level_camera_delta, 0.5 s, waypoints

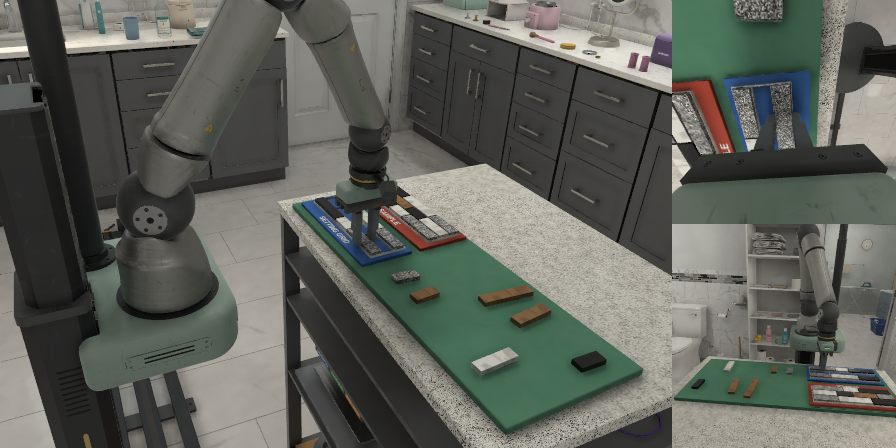R 68 603 1036, 0 100 0, -89 0 -45, 22. Base. Camera 643, 1 49 87, 100 -2 0

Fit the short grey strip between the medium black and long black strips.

R500495500500503500516 B500500500
